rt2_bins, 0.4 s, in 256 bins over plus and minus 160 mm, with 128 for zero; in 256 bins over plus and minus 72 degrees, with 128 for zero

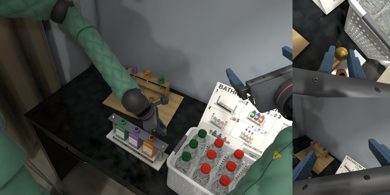R 582 -511 630, 71 67 -21, 68 -59 43, 110. L 605 -293 171, 40 -42 -82, -73 -69 0, 27. Base. Camera 129 -574 896, 55 44 -71, 66 -75 5

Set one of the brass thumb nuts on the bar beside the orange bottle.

0 128 128 128 128 128 128 0 103 106 121 128 127 125 255 128 128 128
